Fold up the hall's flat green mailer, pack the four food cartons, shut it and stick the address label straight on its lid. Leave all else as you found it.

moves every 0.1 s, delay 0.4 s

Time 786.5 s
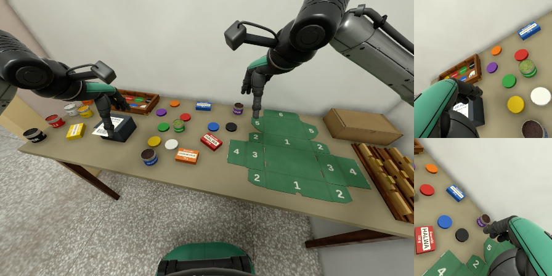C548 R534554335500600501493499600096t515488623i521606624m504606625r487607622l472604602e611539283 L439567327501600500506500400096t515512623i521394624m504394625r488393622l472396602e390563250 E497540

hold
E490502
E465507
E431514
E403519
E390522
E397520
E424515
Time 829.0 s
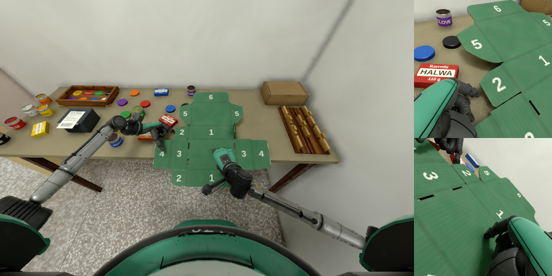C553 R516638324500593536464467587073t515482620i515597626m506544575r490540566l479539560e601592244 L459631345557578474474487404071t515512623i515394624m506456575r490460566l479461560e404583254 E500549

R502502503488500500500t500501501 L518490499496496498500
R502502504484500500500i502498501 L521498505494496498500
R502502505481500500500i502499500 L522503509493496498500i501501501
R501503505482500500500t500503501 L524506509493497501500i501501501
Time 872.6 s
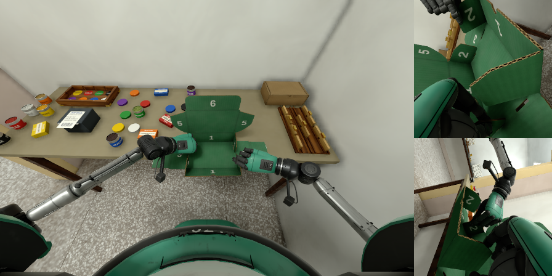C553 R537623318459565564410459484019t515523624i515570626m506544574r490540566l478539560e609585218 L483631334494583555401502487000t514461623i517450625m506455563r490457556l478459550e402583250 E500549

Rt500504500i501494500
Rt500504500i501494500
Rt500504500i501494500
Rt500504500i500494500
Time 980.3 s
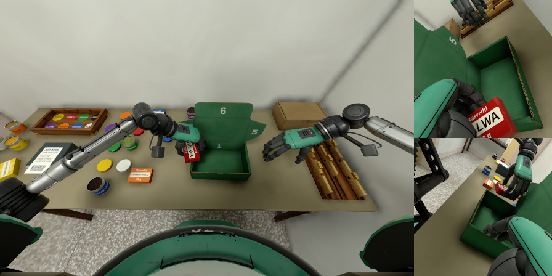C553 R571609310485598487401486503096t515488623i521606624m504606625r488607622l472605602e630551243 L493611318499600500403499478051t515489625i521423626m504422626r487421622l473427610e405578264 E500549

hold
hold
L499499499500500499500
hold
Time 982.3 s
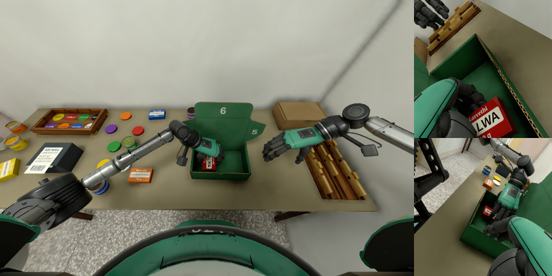C553 R571609310485598487401486503096t515488623i521606624m504606625r488607622l472605602e630551243 L507635318500600500400500499051t515489625i521423626m504422626r487421622l473427610e419586268 E500549

Lt500501500i500501500m500501500r500501500
Li500499500m500499500r500499500l500499500
Lt500501500i500498500m500498500r500498500l500498500
Lt500501500i500497500m500497500r500497500l500497500
Lt500502500i500497500m500497500r500496500l500496500
Lt500506500i500492500m500492500r500492500l500490500
Lt500504500l500489500
Lt500501500m500496500
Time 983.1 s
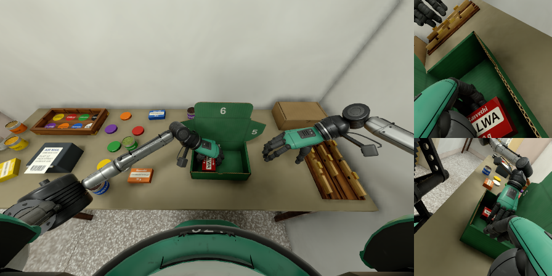C553 R571609310485598487401486503096t515488623i521606624m504606625r488607622l472605602e630551243 L507635318500600500400500499057t515491625i521420626m504419626r487419622l473425610e419586268 E500549

Ll501497500
Ll500497499
hold
L500487500
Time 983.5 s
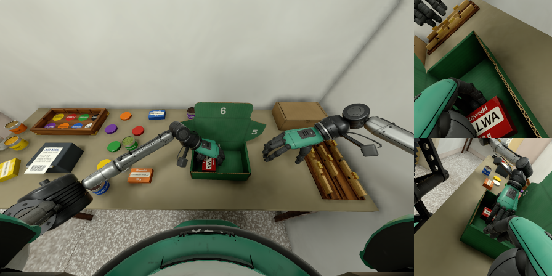C553 R571609310485598487401486503096t515488623i521606624m504606625r488607622l472605602e630551243 L507635318500600500400500499067t515495625i521413626m504413626r487412622l472413610e419586268 E500549

L500465500
L497452500500499500500
L491453500500497500500
L481464499500493500500
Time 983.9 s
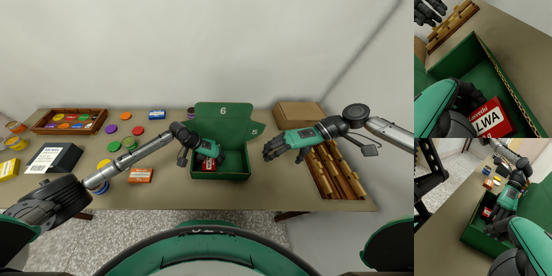C553 R571609310485598487401486503096t515488623i521606624m504606625r488607622l472605602e630551243 L507634318500600500400500500067t515494625i521412626m504413626r487412622l473414610e419586268 E500549

L468477500500488500500
L457489499499484500500
L451496499499482500500
L449499499500481500500
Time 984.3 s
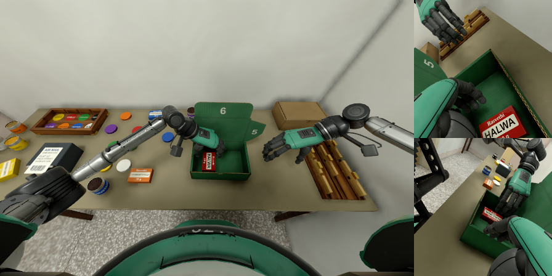C553 R571609310485598487401485503096t515488623i521606624m504606625r488607622l472605602e630551243 L501614318500600501400500492067t515494625i521412626m504413626r487412622l473414610e413581269 E500549

L449500501500481500500
L451500505500481501500
L455501510499481501500
L459500516499481500500
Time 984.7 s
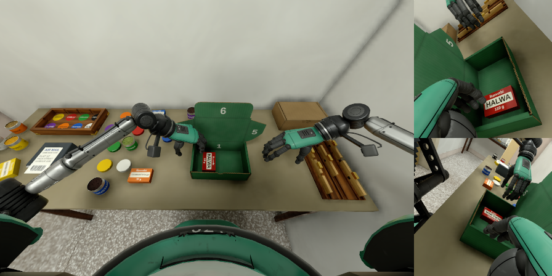C553 R571609310485598487401485503096t515488623i521606624m504606625r488607622l472605602e631551243 L480612317500600500406500466067t515494625i521412626m504413626r487412622l473414610e398575257 E500549

L463500521500480500500
L468500527500480500500
L473500533500481501500
L477500539500481501500
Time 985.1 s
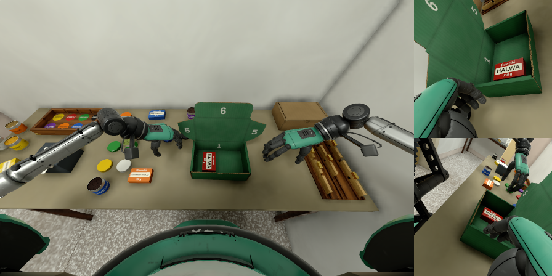C553 R571609310485598487401485503096t515488623i521606624m504606625r488607622l472605602e630551243 L463612321500600499418500443067t515494625i521412626m504413626r487412622l473414610e387566246 E500549

L481500544501481500500
L484500548501481500500
L486500549500480501500
L486499550500480501500
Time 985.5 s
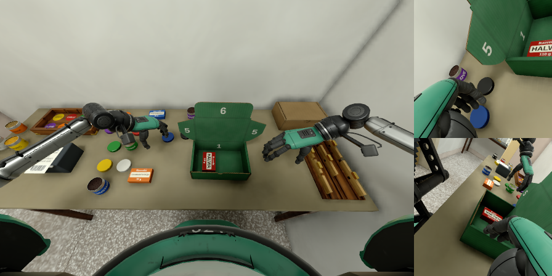C553 R571609310485598487401486503096t515488623i521606624m504606625r488607622l472605602e630551243 L451612335500600499437499422067t515494625i521412626m504413626r487412622l473414610e388566248 E500549

L486499551501481501500
L487499551501481501500e525503533
L487499551501481501500e527499534
L487499551501481501500e530496535
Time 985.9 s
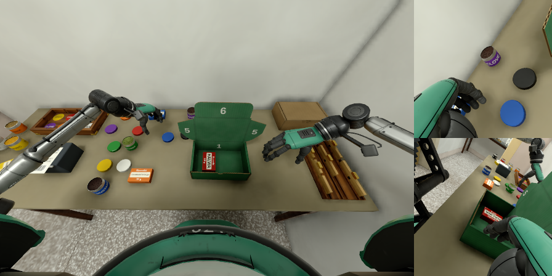C553 R571609310485598487401486503096t515488623i521606624m504606625r488607622l472605602e630551243 L443612355501600499463499407067t515494625i521412626m504413626r487412622l473414610e396572259 E500549

L487500551501480501500
L488505546501482501500
L491514538501486501500
L494516525501491501500
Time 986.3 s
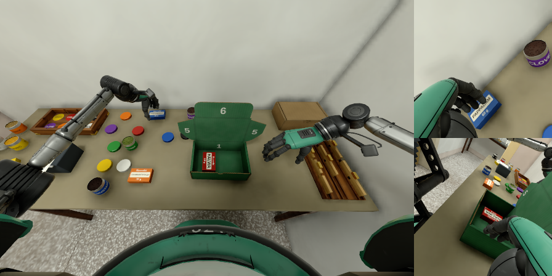C553 R571609310485598487401486503096t515488623i521606624m504606625r488607622l472605602e630551243 L437612377501600498490499401067t515494625i521412626m504413626r487412622l473414610e408572274 E500549

hold
L500501502
hold
hold
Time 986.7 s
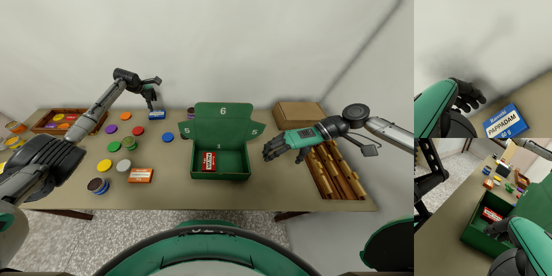C553 R571609310485598487401486503096t515488623i521606624m504606625r488607622l472605602e630551243 L432617393501600498512498401067t515494625i521412626m504413626r487412622l473414610e420568286 E500549

L501512500t500501500m500499500r500499500l499495499
L502523500
L502526500
L502523500
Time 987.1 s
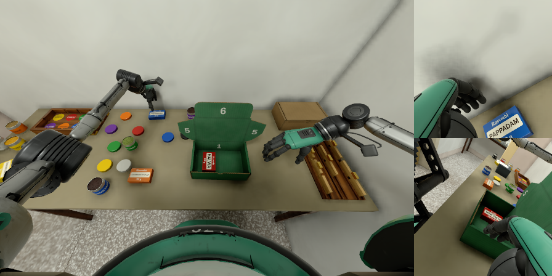C553 R571609310485598487401486503096t515488623i521606624m504606625r488607622l472605602e630551243 L432617394500600499512499401067t515494625i521412626m504413626r487412622l473414610e421568286 E500549

L501521500
L501519500
L500518500
L500517500
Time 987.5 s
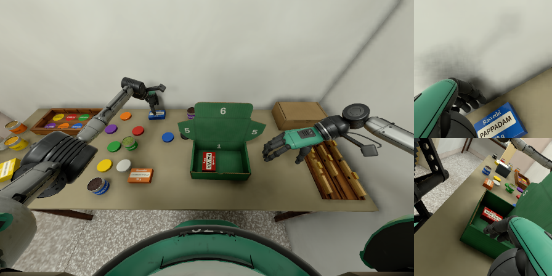C553 R571609310485598487401486503096t515488623i521606624m504606625r488607622l472605602e630551243 L433629394500600499512499401068t515495625i521412626m504412626r487411622l472409609e424570286 E500549

L500510500
hold
hold
hold
